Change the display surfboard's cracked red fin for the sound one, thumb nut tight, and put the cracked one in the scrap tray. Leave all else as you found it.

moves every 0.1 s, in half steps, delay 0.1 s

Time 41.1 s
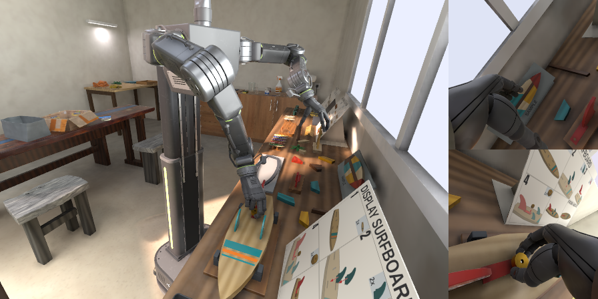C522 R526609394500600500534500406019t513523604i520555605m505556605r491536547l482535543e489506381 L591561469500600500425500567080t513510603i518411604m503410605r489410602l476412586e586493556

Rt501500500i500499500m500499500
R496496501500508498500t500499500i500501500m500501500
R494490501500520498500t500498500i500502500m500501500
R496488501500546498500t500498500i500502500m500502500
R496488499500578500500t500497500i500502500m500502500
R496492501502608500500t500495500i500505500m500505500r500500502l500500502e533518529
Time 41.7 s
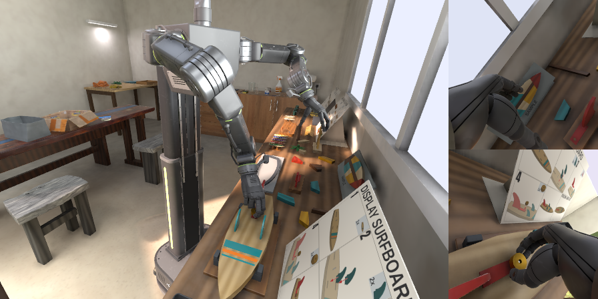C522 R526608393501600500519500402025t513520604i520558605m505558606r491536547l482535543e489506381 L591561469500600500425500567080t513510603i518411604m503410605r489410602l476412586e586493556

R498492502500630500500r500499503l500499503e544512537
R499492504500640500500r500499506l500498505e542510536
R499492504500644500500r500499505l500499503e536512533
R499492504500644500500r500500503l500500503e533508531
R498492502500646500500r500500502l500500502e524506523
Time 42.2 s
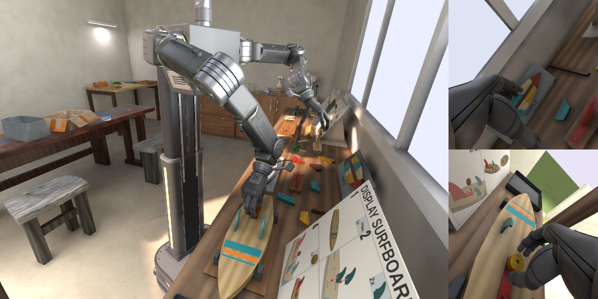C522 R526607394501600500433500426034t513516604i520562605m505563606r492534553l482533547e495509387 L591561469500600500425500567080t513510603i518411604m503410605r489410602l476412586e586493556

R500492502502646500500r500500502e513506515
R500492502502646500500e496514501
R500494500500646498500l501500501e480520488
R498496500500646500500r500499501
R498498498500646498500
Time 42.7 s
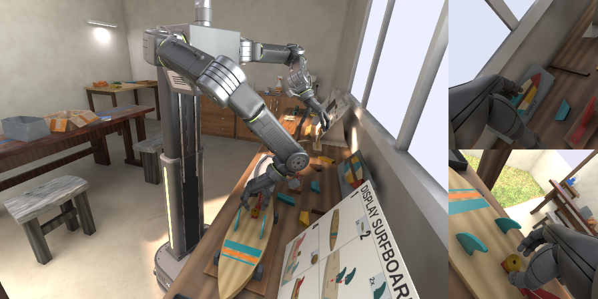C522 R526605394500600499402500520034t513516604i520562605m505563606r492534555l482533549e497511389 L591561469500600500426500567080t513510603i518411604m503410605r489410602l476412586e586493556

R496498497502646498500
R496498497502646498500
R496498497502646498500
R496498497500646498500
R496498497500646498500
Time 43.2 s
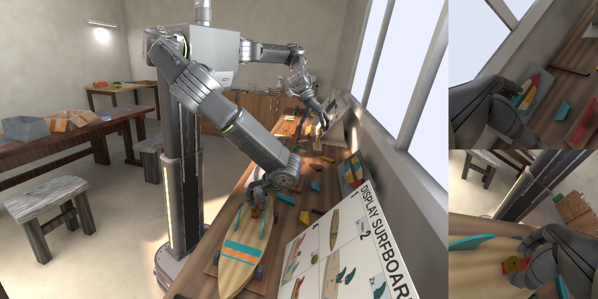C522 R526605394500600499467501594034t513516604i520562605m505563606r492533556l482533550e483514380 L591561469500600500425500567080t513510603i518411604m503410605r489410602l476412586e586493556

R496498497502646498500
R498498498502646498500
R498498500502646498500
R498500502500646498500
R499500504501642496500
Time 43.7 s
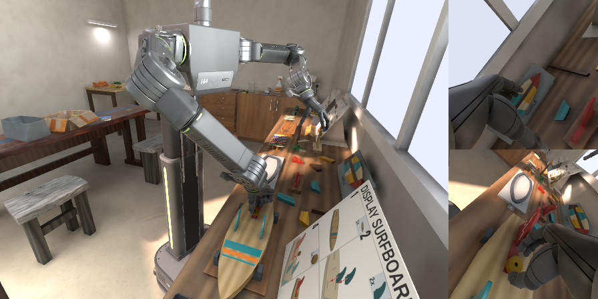C522 R526606394498600499564502577034t513516604i520562605m505563606r492533556l482533550e463510371 L591561469500600500425500567080t513510603i518411604m503410605r489410602l476412586e586493556

R500500502501634494500e533446498
R497500495501626494500e522480502
R491504492498630500500e489526502
R487508493497636504500e481554505
R485508495499642506500e493570513
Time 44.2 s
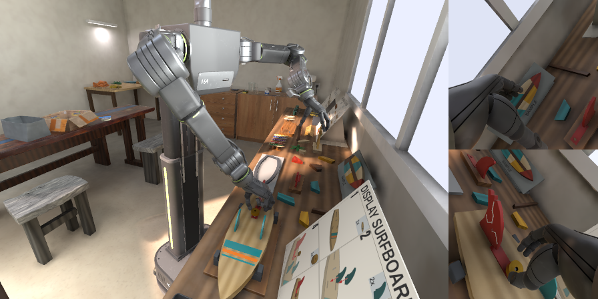C522 R528606394502600501600498493034t513516604i520563605m505563606r492533556l482533550e465502370 L591561469500600500426500567080t513510603i518411604m503410605r489410602l476412586e586493556

R486508497499642504500e516572521
R490506500498638502500e535570529
R494506501498630502500e544566535
R493508503498604502500
R494510501498574502500
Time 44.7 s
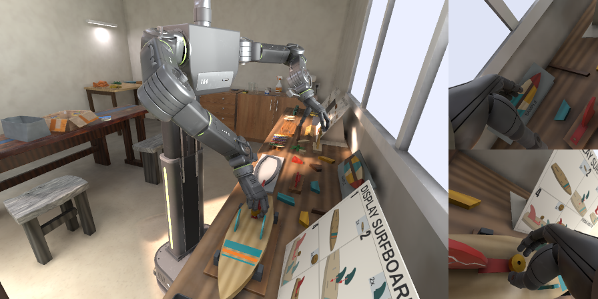C522 R526607393501600501551501414034t513516604i520563605m505563606r492533556l482533550e467516374 L591561469500600500425500567080t513510603i518411604m503410605r489410602l476412586e586493556

R494510501498542502500
hold
hold
hold
hold
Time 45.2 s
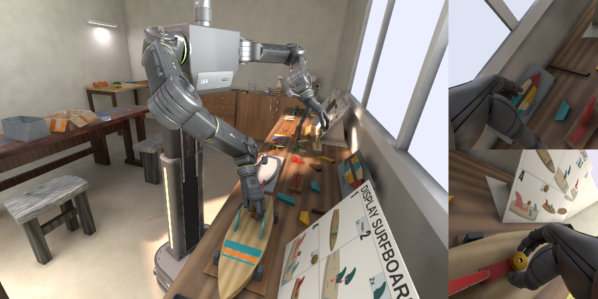C522 R525609393500600500527500404034t513516604i520563605m505563606r492533556l482533550e471521377 L591561469500600500425500567080t513510603i518411604m503410605r489410602l476412586e586493556

R500498500t500504500i500495500m500494499
R502498500
Rt500504500i500495500m500494500
Rt499504500i500495500m500495500
Ri500495500m500496500
R498500500500494498500t500503500i500495500m501500500
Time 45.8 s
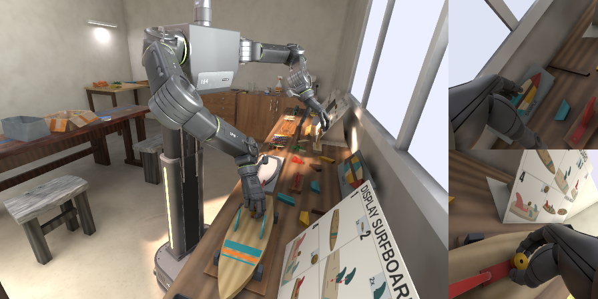C522 R526609393500600500527500404023t513521604i520556605m505556606r492533556l482533550e471521377 L591561469500600500425500567080t513510603i518411604m503410605r489410602l476412586e586493556

R498500502500468498500i500498499m500498499e492484490
R498500502500436500500t501509498i499496499m500495498r500501498l500500499
R496500501500408500500t501512497i499495498m499493497r500500497l500500498e456468473
R496500501500392500500t500513497e426482472
R496498499500390500500t500514496i499494498m500493498r500500498l501500498e415490476
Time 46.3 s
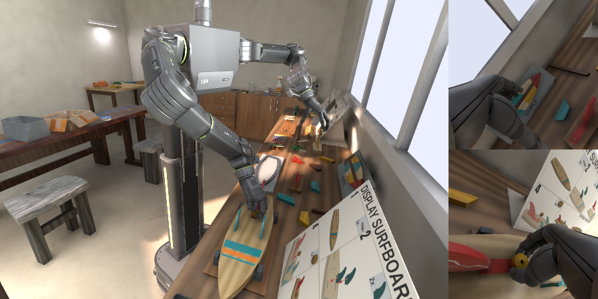C522 R526609394500600500559500420020t514522604i520554605m505555605r492534554l482533548e468518375 L591561469500600500425500567080t513510603i518411604m503410605r489410602l476412586e586493556

R496498499500394500500t500515495i499493498m500492497r500500498l501501498
R496498499500398498500t500516495r500500498e446478484
R496498497500402498500r500500498l500500498
R498498498500404498500r500500498l500500498
R498498498500406498500
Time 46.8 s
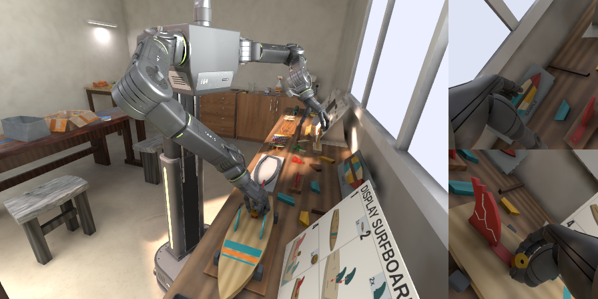C522 R526609394499600500598501481019t514523604i520554605m505555605r492534551l482534546e456514371 L591561469500600500425500567080t513510603i518411604m503410605r489410602l476412586e586493556

R498498498500406500500t499515495r500500498l500500498
R498498498500406500500
R500496498500406500500
R500498498500404500500t498516496r500501499l500501499
R500496498500404500500e557492513
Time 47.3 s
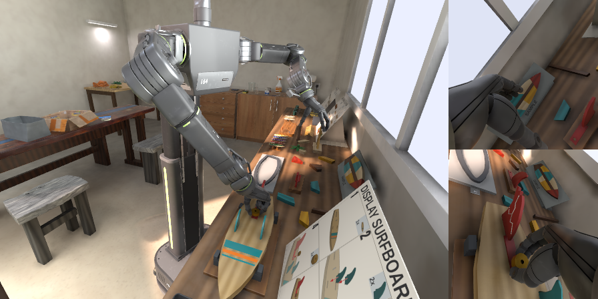C522 R526609394500600500589500546019t514522604i520554605m505555605r492533549l482534543e463506370 L591561469500600500425500567080t513510603i518411604m503410605r489410602l476412586e586493556

R500496500500404500500e546510515
R498498500500406502500e535524517
R498498500500404502500t499516495r500501499e533536520
R500498500498396502500e536548525
R500498500498388502500e547550533
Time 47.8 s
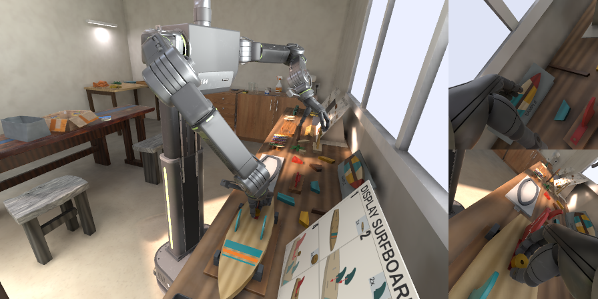C522 R526609393501600500540499592019t513522604i520553605m505555605r492535548l482535543e471507373 L591561468500600500425500567080t513510603i518411604m503410605r489410602l476412586e586493556

R500498500498378502500
R500498502500372502500
R500498502500366502500
R501498504500362502500
R501498504500360502500
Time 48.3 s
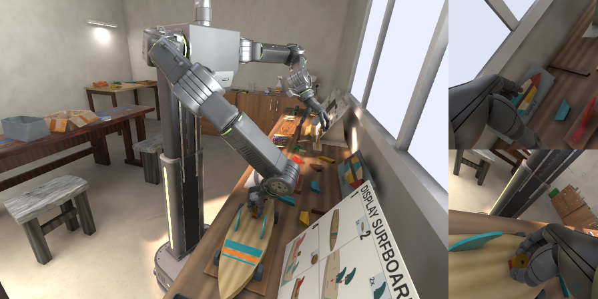C522 R526609393500600500454500589019t513522604i520553605m505555605r492535547l482535543e484515381 L591561469500600500425500567080t513510603i518411604m503410605r489410602l476412586e586493556

R499498504498358500500
R500498502498358500500
R500498502498358500500e556472539
R500498502498358502500
R500498502500358502500e534466523
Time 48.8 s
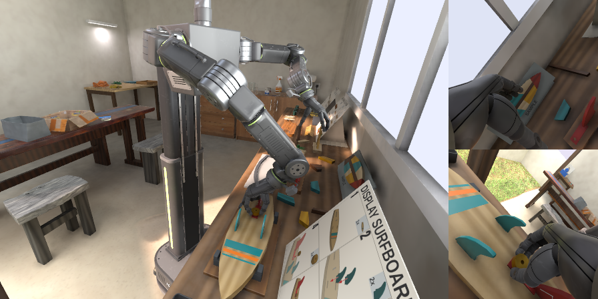C522 R526609393501600500400501510019t513522604i520553605m505555605r492535547l482535543e497513390 L591561469500600500425500567080t513510603i518411604m503410605r489410602l476412586e586493556

R498498502500358502500e517472507
R497498504500358502500e501480494
R495498503500358500500e487486481
R495498503500358500500t498517495m500493498r499501500e467498467
R497498504500360500500e451504456
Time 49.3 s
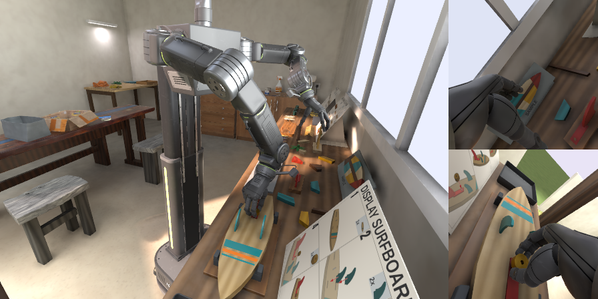C522 R526609393500600500438500421019t513522604i520553605m505555605r492535547l482535543e500507391 L591561469500600500425500567080t513510603i518411604m503410605r489410602l476412586e586493556

R497498504500362500500e444504453
R497498506500372498500
R495498505500390498500e450496462
R495498505500426498500
R495500503500460500500
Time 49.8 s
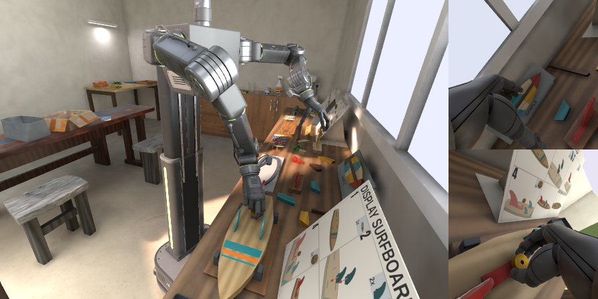C522 R526609393500600499523499403019t512523604i520553605m505555605r491536547l482535543e491506383 L591561469500600500426500567080t513510603i518411604m503410605r489410602l476412586e586493556

hold
hold
hold
R496500501502500498500t501515495m500491496
hold
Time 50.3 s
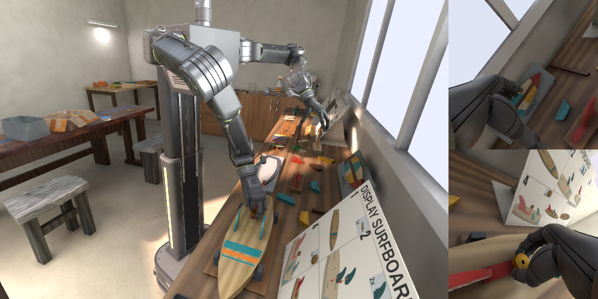C522 R526609393500600499534499406019t511523604i520553605m505556606r491536547l482535543e488506381 L591561469500600500425500567080t513510603i518411604m503410605r489410602l476412586e586493556

hold
hold
Rt501508498i499497499m500495498
R496498501500502500500t500500501i500499500m500500501
R494494501500514500500t500499500i500501500m500501500
R492490499500532500500t500499500i500501500m500501500
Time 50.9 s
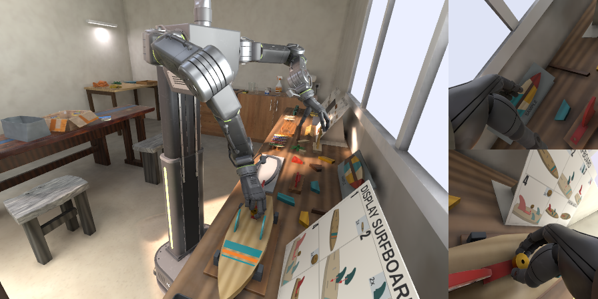C522 R526609393500600500534500406020t511522604i520554605m505557606r491536547l482535543e488506381 L591561469500600500426500567080t513510603i518411604m503410605r489410602l476412586e586493556

R494488499500564500500t499498499i500502499m500502499
R494490499500594500500t499497500i500502500m500503500e519520518
R496492501500620500500t500495500i500507500m500505500r500500501l500500502e544510535
R498492502500634500500t501496500r501497503l500499502e544510537
R501492504500642500500i500504500m500502500r500498505l500498505e542508536
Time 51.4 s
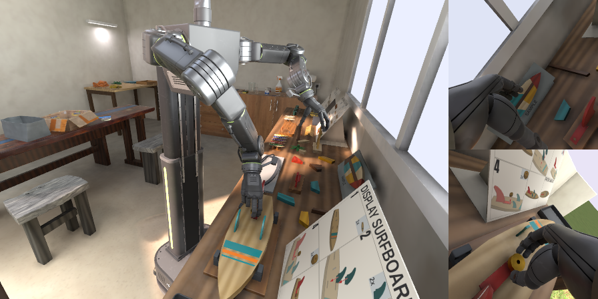C522 R525607393500600500487500401028t511518604i520559605m505561606r491536548l482535543e490508383 L591561469500600500425500567080t513510603i518411604m503410605r489410602l476412586e586493556

R499492504500646500500t501499500r500499503l500499503e533508531
R499492504500646500500r500500502e526506525
R499490504500646500500r500500502l501500501e521506520
R500492502500646498500l501500501e505508507
R500492502500646498500r500500502e487514493
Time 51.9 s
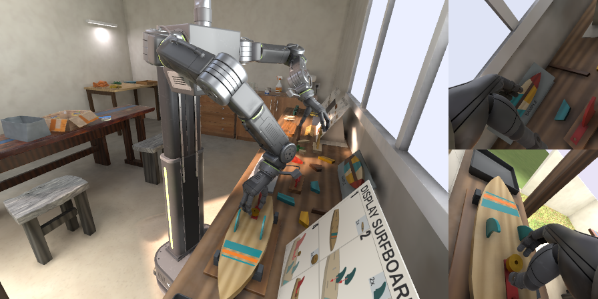C522 R525606393500600499409500459034t512516604i520563605m505563606r492534552l482533547e497509389 L591561469500600500425500567080t513510603i518411604m503410605r489410602l476412586e586493556

R500494500500646498500r500500502l500500501e469522480
R498496500502646498500l500500501
R498498498502646498500l500500501
R496500497502646498500r500500501l500500501
R496500497502646500500
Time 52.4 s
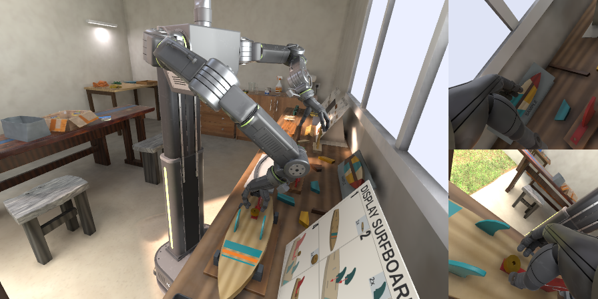C522 R526605394500600499418501557034t512516604i520563605m505563606r492534555l482533549e491513385 L591561469500600500425500567080t513510603i518411604m503410605r489410602l476412586e586493556

R496498497500646500500
R496498497500646498500
R498498498500646498500
R498498498503646496500
R498498498503648496500
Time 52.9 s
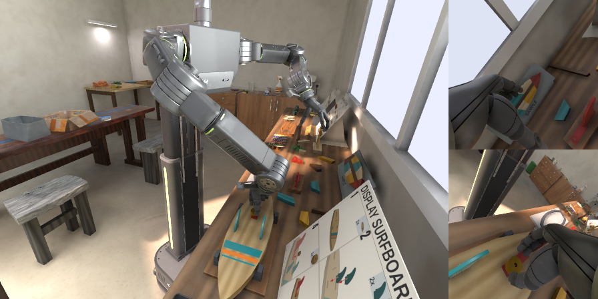C522 R525605394499600498507502600034t512516604i520563605m505563606r492534556l482533550e472512374 L591561469500600500426500567080t513510603i518411604m503410605r489410602l476412586e586493556

R498498500501648496500
R500500502503646496500
R499498504503636496500e531434496
R498498500501626496500e533454500
R495502495498622498500e514494503
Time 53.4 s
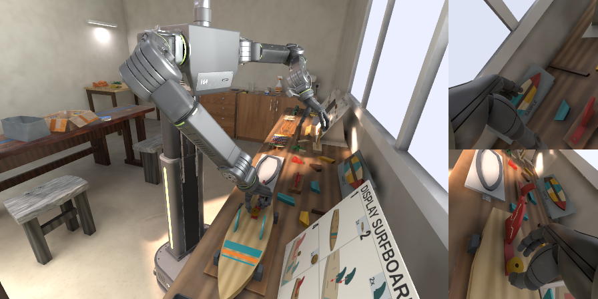C522 R526606394500600501589500546034t512516604i520563605m505563606r492534556l482533550e463503369 L591561469500600500425500567080t513510603i518411604m503410605r489410602l476412586e586493556

R489508492498628502500e487538504
R487508493497636504500
R487508495499642504500
R488506498499642504500e526572525
R492506500498638502500e541570532
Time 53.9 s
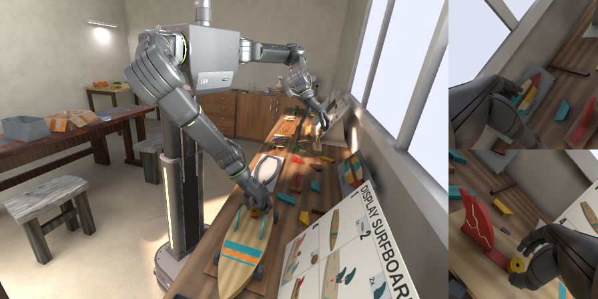C522 R526606393501600501590500457034t512516604i520563605m505563606r492534556l482533550e463508371 L591561469500600500425500567080t513510603i518411604m503410605r489410602l476412586e586493556

R493506503498622502500e545562533
R495510503496592501500
R496510501498560500500
R496506499498532500500
R496502499
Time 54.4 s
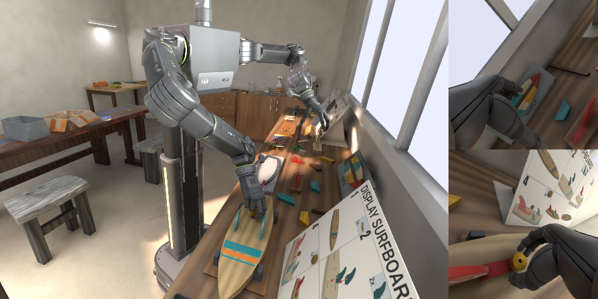C522 R525608393500600501533501406034t512516604i520563605m505563606r492534556l482533550e470520376 L591561469500600500426500567080t513510603i518411604m503410605r489410602l476412586e586493556

hold
hold
hold
hold
R500500500t501504500i500495500m500494499
hold
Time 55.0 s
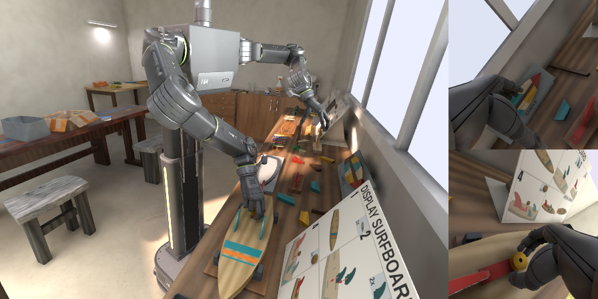C522 R525609393500600500527500404034t512516604i520563605m505563606r492534556l482533550e471521377 L591561469500600500425500567080t513510603i518411604m503410605r489410602l476412586e586493556

Rt501504500i500495500m500495500
R500498502t500504500i500495500m500496500
R500498502500498500500i500495500m500496500
R500498500500494500500t500503500i500495500m500495500
R498498500500470500500i499498500m500499500
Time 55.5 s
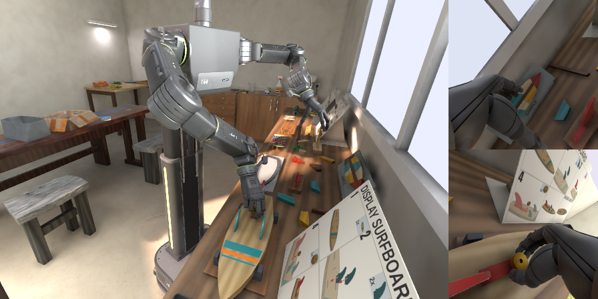C522 R526609393500600500528500404023t512520604i521556606m505556605r492534556l482533550e471521377 L591561469500600500425500567080t513510603i518411604m503410605r489410602l476412586e586493556

R498500500500442500500t501509498i499496498m500496498r500500498l501500499e481472482
R498500502500414500500t502517496i498493498m500494497l501500498e458470476
R496500501500398500500t502518495i499492498m500492497r500500497e432476473
R496498501500394500500t502518495i499491498m500492497l500500498e421486477
R496498501500396500500i499490497m500491497r500500498l500500498
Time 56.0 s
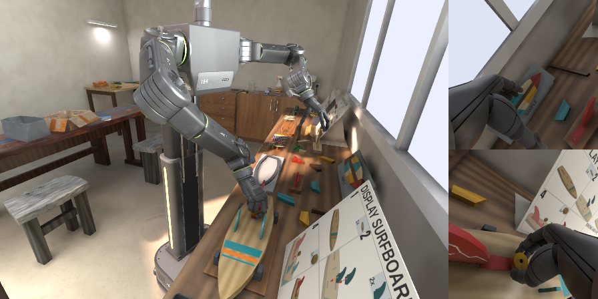C522 R526609393499600500569500428020t512522604i520555606m505555605r492534553l482533548e465517374 L591561469500600500425500567080t513510603i518411604m503410605r489410602l476412586e586493556

R496498501500402498500r500500498e444484485
R498498500500406498500r500500498l501501498
R498498500500412498500
R498498500500420500500t503518495r500500498l500500498
R498496500500444500500
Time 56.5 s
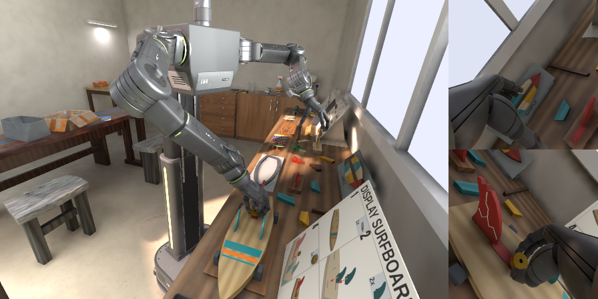C522 R526609393500600499599500488020t512522604i520554605m505554605r492534551l483534545e455513370 L591561469500600500425500567080t513510603i518411604m503410605r489410602l476412586e586493556

hold
R498492502r500501498l500501499
R498492502
R498490502
R498490502
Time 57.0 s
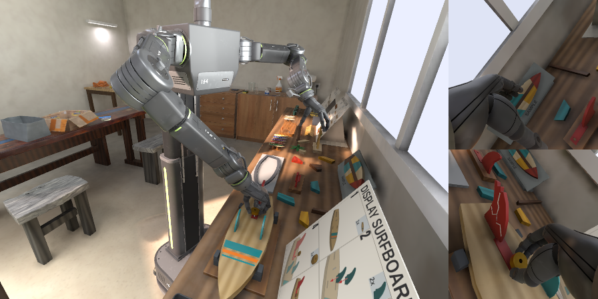C522 R526608393500600499600500506019t513522604i520554605m505554605r492534548l482534543e457509370 L591561469500600500425500567080t513510603i518411604m503410605r489410602l476412586e586493556

hold
hold
Rr500501499l500501499
R498498500
hold
hold
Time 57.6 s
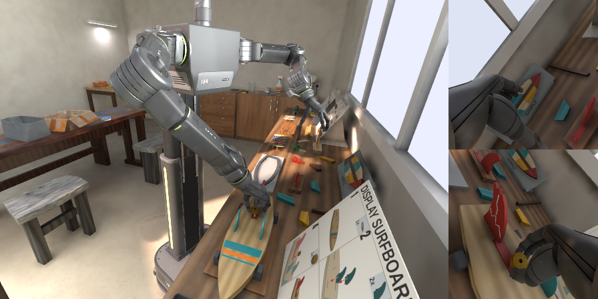C522 R526607393500600500600500506019t513522604i520554605m505554605r492535547l482535542e457508369 L591561469500600500425500567080t513510603i518411604m503410605r489410602l476412586e586493556

R498494500
R498490502
R498484502
R498482502
R496482497500506500500
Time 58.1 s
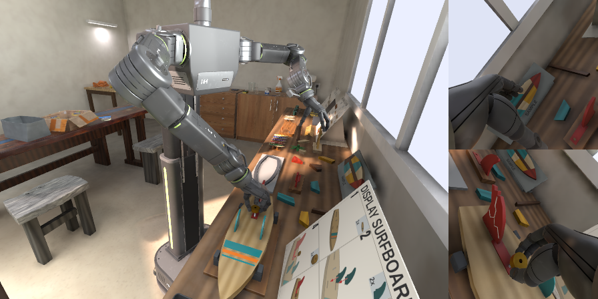C522 R526605393500600499600500506019t513522604i520554605m505554605r492535547l482535542e456507369 L591561469500600500425500567080t513510603i518411604m503410605r489410602l476412586e586493556

R494484491500516500500
R488482475500530500500e464506497
R481482460500538500500
R471484438500540498500
R463488418500538498500
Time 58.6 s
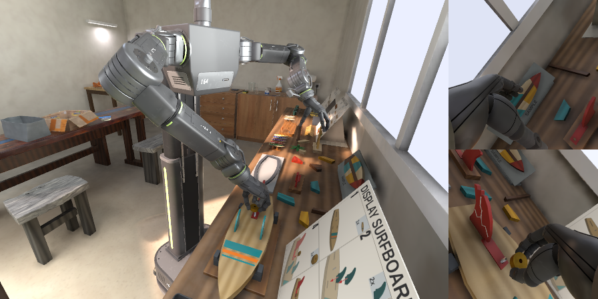C522 R524602389500600500600500490019t513522604i520554605m505554605r492535547l482535542e452507368 L591561469500600500426500567080t513510603i518411604m503410605r489410602l476412586e586493556

R457492402500534500500t501518494m499493497r499501500
R455498396500528500500
R458504400500524500500
R462512411500520500500
R471526436500516500500
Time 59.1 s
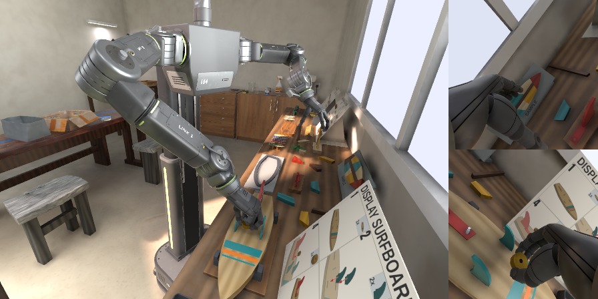C522 R516602369500600500595500469019t513522604i520555605m504554605r491536547l482535542e441505368 L591561469500600500425500567080t513510603i518411604m503410605r489410602l476412586e586493556

R481538458498510500500
R490542480498506500500
R495538493
R498526500
R498514502
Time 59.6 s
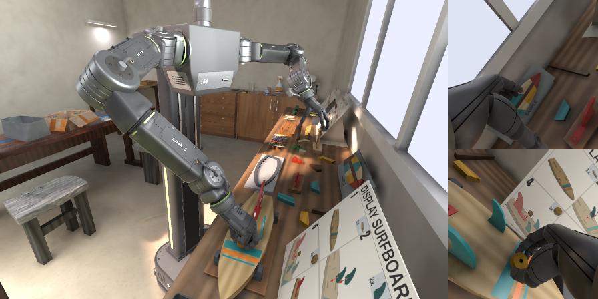C522 R513609362500600500593500463019t513522604i520555605m504554605r491536547l482535542e440510369 L591561469500600500425500567080t513510603i518411604m503410605r489410602l476412586e586493556

R498506500
hold
hold
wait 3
R499498504
hold
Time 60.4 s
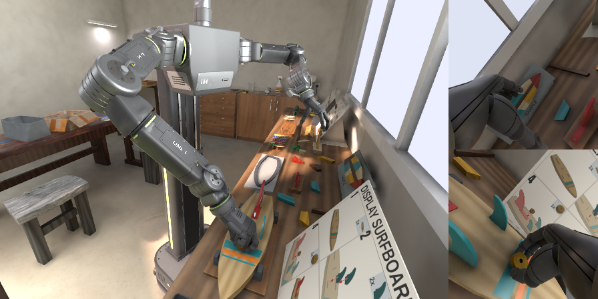C522 R513611361500600500593500463019t513522604i520555605m504554605r491536547l482535542e440512370 L591561469500600500425500567080t513510603i518411604m503410605r489410602l476412586e586493556

hold
hold
Rt500513497i499493498m500494498
Rt500504499i500497499m500498499
Rt500499500i500501500m500501500
Ri500502500m500501500
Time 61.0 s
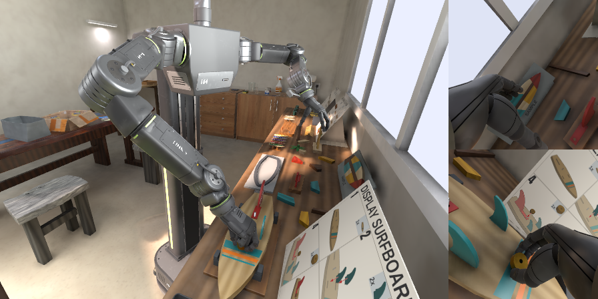C522 R513611362500600500593500463021t512521604i521555605m504554605r491536547l482535542e440512370 L591561469500600500425500567080t513510603i518411604m503410605r489410602l476412586e586493556

Rt500499500i500502500m500502500
Rt500498500i500502500m500502500
Rt500495500i500506500m500506500r500499501l500499501
Rt500494500i499507500m500507500r500500503l501498502
Rt500497500r500499503l500499503
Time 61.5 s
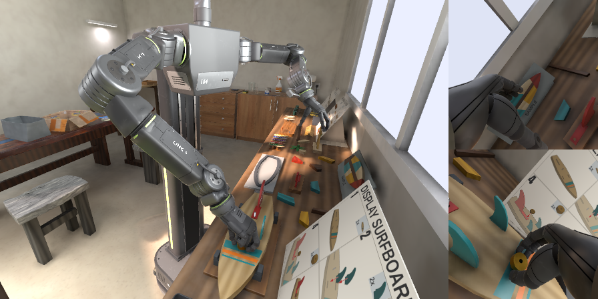C522 R513610362500600500593500463030t512517604i521560606m504559605r491535548l482535543e440512370 L591561469500600500425500567080t513510603i518411604m503410605r489410602l476412586e586493556

Rm501503500r500499506l501498503
Rl500499504
hold
R498496502r500500502l500500503
R498488502
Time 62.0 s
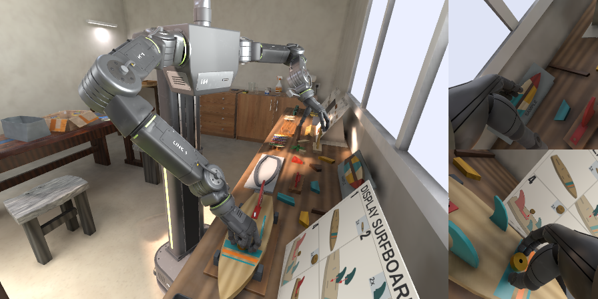C522 R513610362500600500593500463036t512515604i520564606m505564605r491534554l482533548e440512370 L591561469500600500425500567080t513510603i518411604m503410605r489410602l476412586e586493556

R498474502
R500456502r500499501l501500501
R503442507
R509438526
R517442550
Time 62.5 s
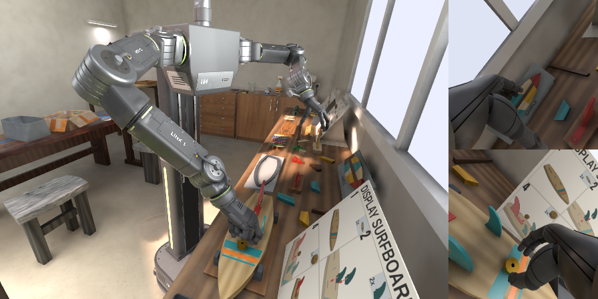C522 R513603362500600500593500463036t512515604i520564606m505564605r491534556l482533550e438508369 L591561469500600500425500567080t513510603i518411604m503410605r489410602l476412586e586493556

R531452583
R540460609e531500498
R549468627e547512499
R552472634e563516500
R552474634e575524504
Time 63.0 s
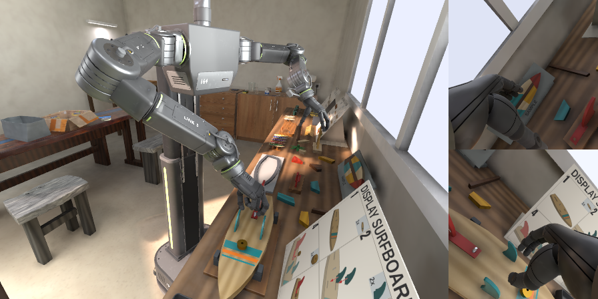C522 R521594381500600499593500463036t512515604i520564606m505564605r491533556l482533550e441505368 L591561469500600500425500567080t513510603i518411604m503410605r489410602l476412586e586493556

R549478631e582530509
R544484620e585530514
R539488607
R531494583
R521496559
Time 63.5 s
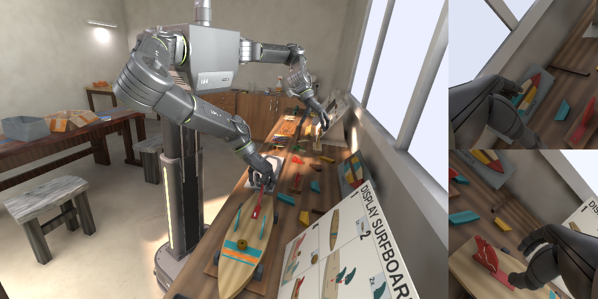C522 R531591406500600500593500463036t512515604i520564606m505564605r491533556l482533550e457510370 L591561469500600500425500567080t513510603i518411604m503410605r489410602l476412586e586493556

R510498532
hold
hold
hold
hold
hold
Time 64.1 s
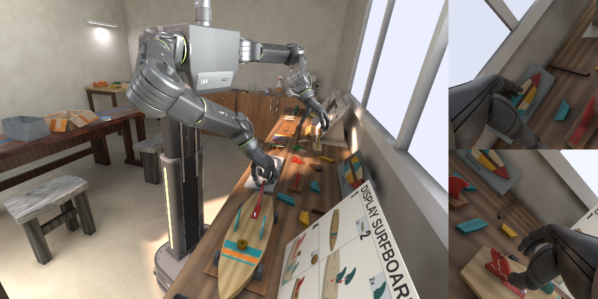C522 R533591411500600500593500463036t512515604i520564606m505564605r491533556l482533550e462513372 L591561469500600500425500567080t513510603i518411604m503410605r489410602l476412586e586493556

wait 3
R496506499t500505500i500495500m500495500
R496516499t501506499i500496499m500497499r500500499
R496532501t500501500i500498500m500498500r500501500
R498544502t500502500i500498500m500498500
R497552504t501511498i500494499m500494499r500500498l500500499e508528512
R498552502t500501500i500499500m500499500r500499500l500501500e510526512
